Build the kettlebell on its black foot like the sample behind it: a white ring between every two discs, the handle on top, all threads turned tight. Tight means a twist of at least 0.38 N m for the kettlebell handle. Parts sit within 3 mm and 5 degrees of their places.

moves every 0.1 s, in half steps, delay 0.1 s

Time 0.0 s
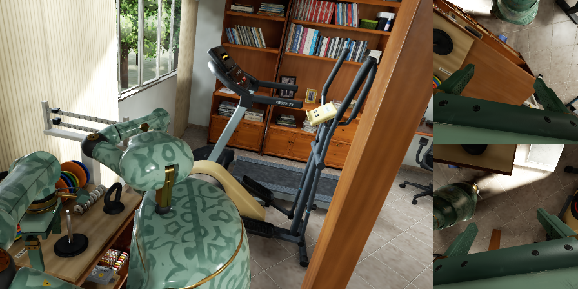C524 R455655531500600501481499598110e405616480 L419636377500600500519500402110e440577307

hold
R500496500 L503496499
R502488501e503486499 L503488499e508484502
R503480499e505472496 L503478499e511472504
R503470499e506464494 L504468500e513464505
R503462499e509458493 L502460501e513460505
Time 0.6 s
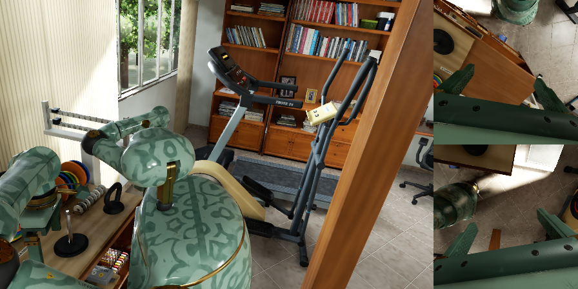C524 R455651531500600501481499598110e406610479 L420632377501600500519500402110e442572308

R502452501e509450493 L500452500e516454505
R500448500e509448493 L501448498499500502500e518452506
R501454498e509454493 L503454499e514456504
R503460499499500502500e508458495 L502460501e510460503
R500462500e508458495 L500462500e510460503
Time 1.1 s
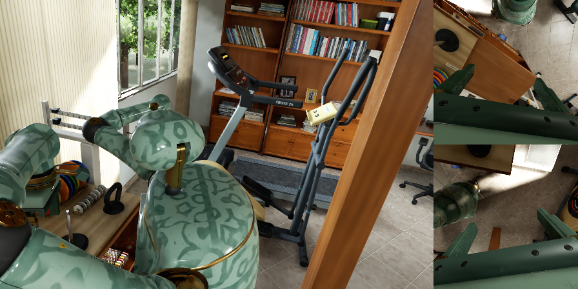C524 R455639531500600501481499598110e408600477 L420620377500600500519500402110e446562309

R500462500e506460494 L500464500e508462502
R500460500e506460494 L501460498e508462502
R501460498e506460494 L501460498e508462502
R503460499e506460494 L500460500e508460502
R502458501e506456494 L500458500e508458502
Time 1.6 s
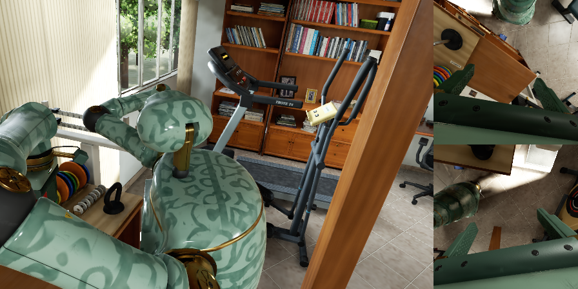C524 R455628531500600500481500598110e410588476 L420609377500600500519500402110e448551310

R500458500e504458493 L500460500e506458501
R500456500e504456493 L501456498e508458502
R500458500e504458493 L500458500e508460502
R501462498e503462495 L500462500e505464503
R501462498e503464495 L500462500e504464500
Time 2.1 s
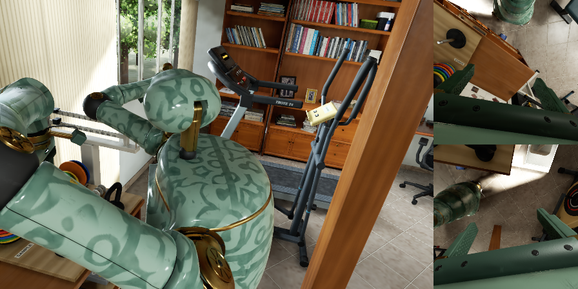C524 R455617531500600500481499598110e412576475 L419598377500600500519500402110e450540311

R500462500e503462495 L501462498e504462500
R500460500e503458495 L501460498e504460500
R500458500501500498500e503458495 L500460500e503460502
R500456500e503456495 L500458500e505458503
R500458500e504456498 L500458500e505460503
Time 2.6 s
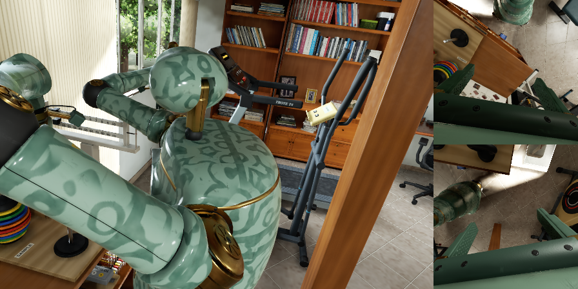C524 R455606531500600501481499598110e413565473 L419587377500600500519500402110e451529312

R501462498e504460498 L501460498501500498500e503462502
R501468498e503466499 L501468498e500466500
R500476500e501474498 L500478500e498470499
R500486500 L500488500e498482499
hold
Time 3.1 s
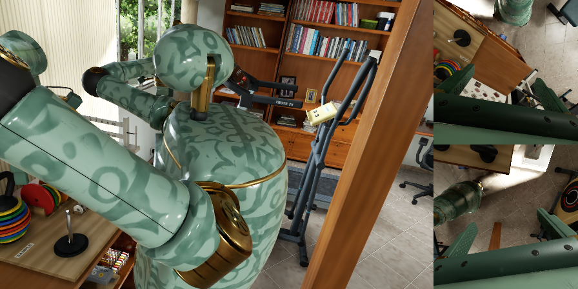C524 R455597531501600501481499598110e413555472 L419579377501600500519500402110e452519312

hold
hold
hold
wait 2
B500497498
B500493496
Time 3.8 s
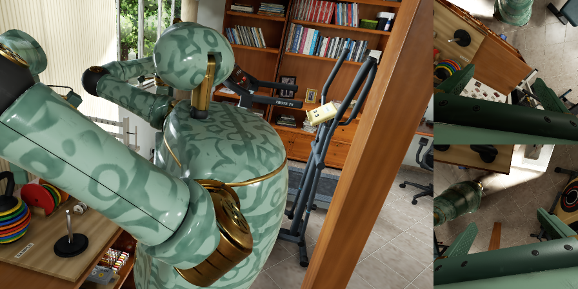C524 R455597531501600501481499598110e414554473 L419578377501600500519500402110e451518313

B500490495
B500487493
B499483491
B499480489
B499477487
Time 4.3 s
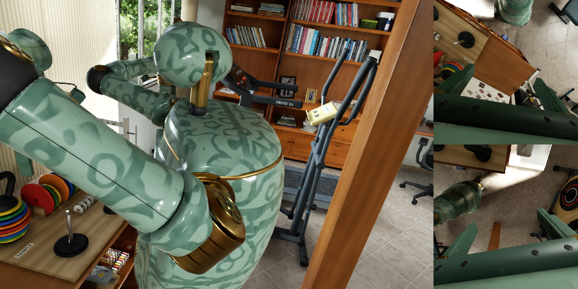C524 R457597538501600501483499599110e414554480 L418578385501600500517500401110e449518319

B499474485
B499471484
B500469483
B499466481
B499463479
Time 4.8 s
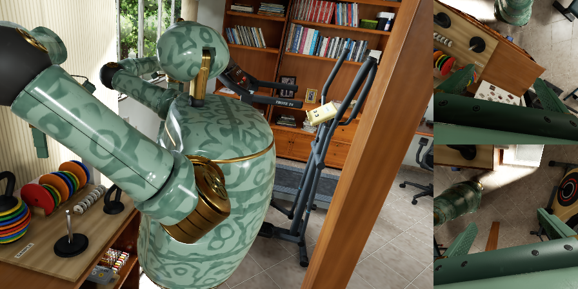C524 R464597555501600501489499599110e418554500 L416578405501600500511500401110e443518337

B499461478
B498459478
B498457477
B498456476
B498455475
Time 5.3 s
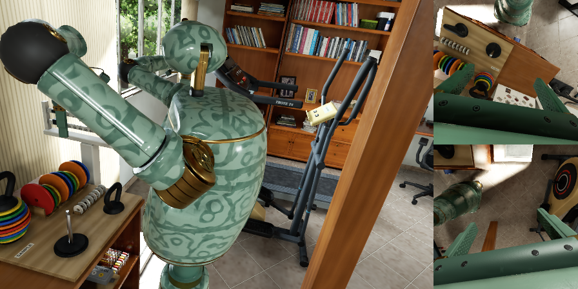C524 R475597580501600501497499600110e424554529 L414578434501600500503500400110e436518365

B498454474
B499453474
B499452473
B498452473
B498452473
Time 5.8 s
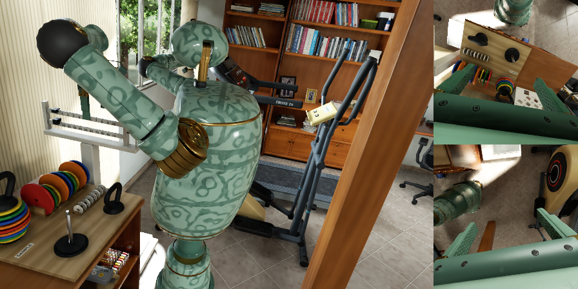C524 R491597608501600501507499600110e435554562 L416578468501600500493500400110e430518397

B498452474
B498452474
B498453474
B498454474
B498455475
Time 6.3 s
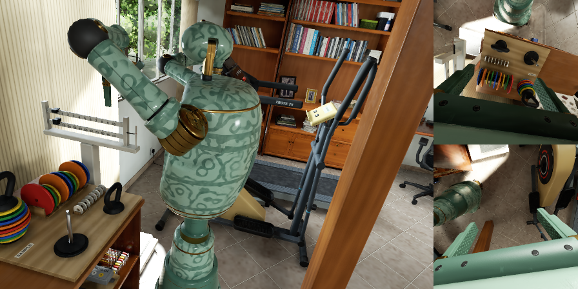C524 R510597634501600501517499598110e450554594 L421578503501600500482500402110e428518431

B499457476
B499459477
B498461478
B498462480
B499465481
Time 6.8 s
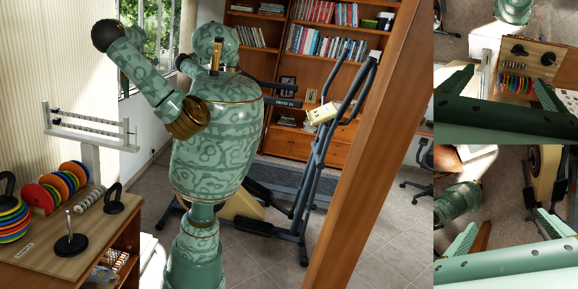C524 R529597656501600501526499597110e466554622 L429578534501600500473500404110e429518461

B499467482
B499470483
B499473485
B500476487
B500479488
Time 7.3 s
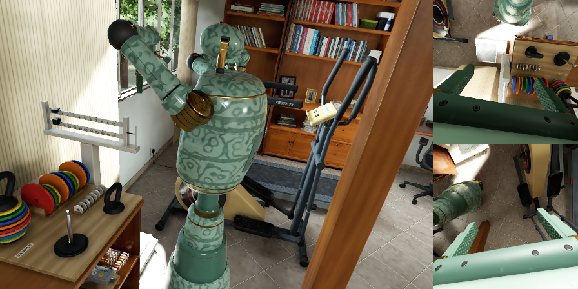C524 R546597673501600500533499594110e481554644 L437578558501600500467500406110e432518487

B499482490
B499485492
B500489494
B500493496
B500496498
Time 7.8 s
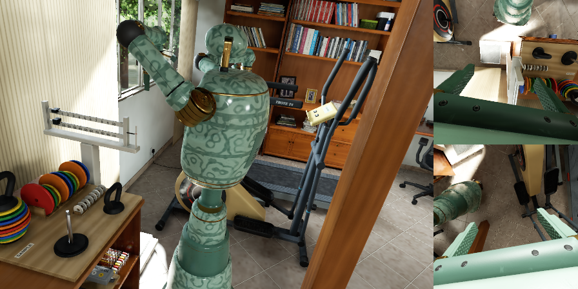C524 R554597679501600500536499593110e487554651 L441578568501600500464500407110e434518495

hold
hold
hold
hold
hold
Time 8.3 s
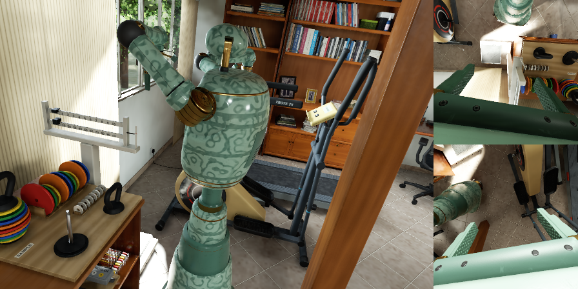C524 R554597679501600501536499593110e488554652 L441578568501600500463500407110e434518496

L492510486498502499500
L483522469497508498500
L469538447492528490500
L459552427484548484500
L455556422482562480500
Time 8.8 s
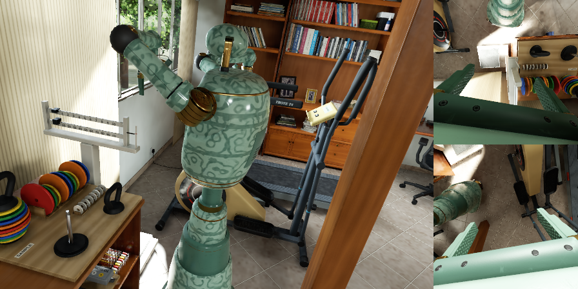C524 R554597680501600500536499593110e488554652 L436585560505600495450498414110e429522492

L455554427482568480500
L454554429485570482500
L451556429488572481500
L448560427491574483500
L444562430495574485500
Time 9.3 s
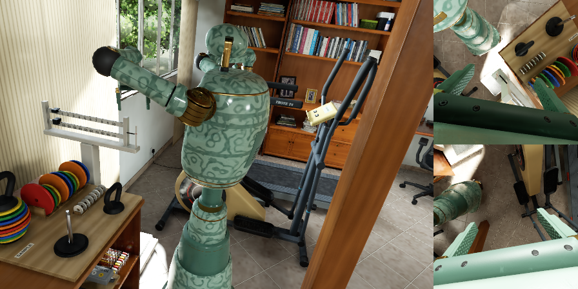C524 R554597680501600500536499593110e488554652 L423600540513596475407503463110e418540482

L440566432497574489500e479582453
L438570436501576494500
L436572439504576498500
L434574442503576502500
L432576446503576506500
